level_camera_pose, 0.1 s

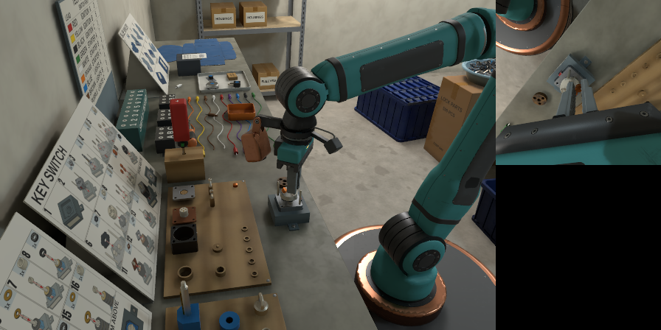R 98 501 695, -1 100 -1, -41 -1 -91, 12. Camera 596, -1 54 84, 100 1 0
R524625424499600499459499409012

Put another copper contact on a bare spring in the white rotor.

R527625427499600500458500409000
